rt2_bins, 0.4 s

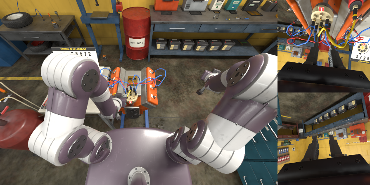R 444 -429 1270, 73 -45 -51, 53 85 0, 32. L 364 107 1147, 75 -12 -65, 14 99 -2, 30. Base. Head 0 57. Camera 11 -2 1741, 54 0 -84, 0 -100 0

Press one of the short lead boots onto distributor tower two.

0 127 129 129 128 128 128 169 149 171 173 118 106 160 173 128 128 128 128 128
